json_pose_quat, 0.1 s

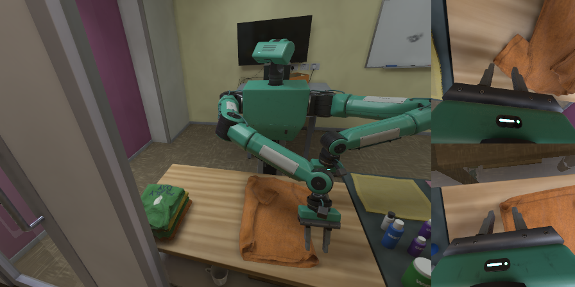R 726 165 854, 43 3 -90, 9 -100 1, 40. L 449 211 869, 1 -7 -100, 8 -99 7, 40. Base. Camera 1184 15 1458, -83 -28 -48, -28 96 -7
{"right": {"position": [0.726, 0.165, 0.854], "rotation": [0.004, -0.974, -0.045, -0.221], "gripper": 0.040}, "left": {"position": [0.449, 0.211, 0.869], "rotation": [0.034, 0.999, 0.042, 0.004], "gripper": 0.040}, "base": [0.000, 0.000, 0.000]}

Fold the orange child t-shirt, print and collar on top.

{"right": {"position": [0.727, 0.164, 0.840], "rotation": [0.000, -0.974, -0.043, -0.223]}, "left": {"position": [0.449, 0.213, 0.848], "rotation": [0.030, 0.999, 0.042, 0.004]}}
